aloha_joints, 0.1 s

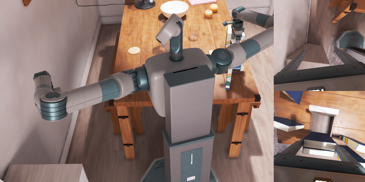R joints 116 79 -120 100 -87 84 -53, 539 -576 925, -1 -1 -100, 96 -29 -1, 125. L joints 61 131 -73 124 104 -72 -6, 214 642 990, 2 -1 -100, 2 -100 1, 128. Torso joints 677. Base. Camera -1037 379 2169, 73 -11 -67, -23 -97 -9
[1.064, 2.293, -1.278, 2.157, 1.820, -1.260, -0.106, 1.00, 2.016, 1.373, -2.088, 1.751, -1.523, 1.464, -0.927, 0.98, 0.677, 0.000, 0.000, 0.000]

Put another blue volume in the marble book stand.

[1.064, 2.293, -1.278, 2.157, 1.820, -1.261, -0.107, 1.00, 2.012, 1.371, -2.089, 1.744, -1.518, 1.463, -0.932, 1.00, 0.677, 0.000, 0.000, 0.000]
